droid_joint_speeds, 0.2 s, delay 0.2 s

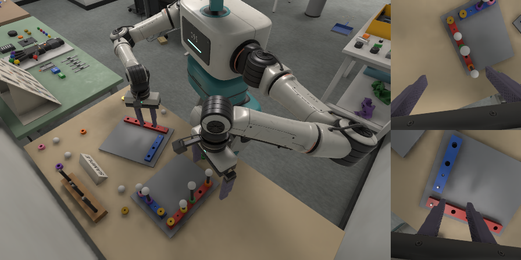R joints 72 15 -84 104 -107 95 31, 374 -4 83, 1 0 -100, 83 -55 0, 45. L joints 94 92 -77 126 -80 103 -142, 310 400 227, 0 0 -100, 6 -100 0, 128. Torso joints 345. Base. Camera 489 645 804, -30 -56 -77, -88 47 0

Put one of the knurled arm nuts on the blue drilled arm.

[0.04, 0.92, 0.01, 0.36, 0.10, -0.19, -1.66, 0.65, 0.00, 0.00, 0.00, 0.00, 0.00, 0.00, 0.00, 0.00, 0.000, 0.000, 0.000, 0.00]
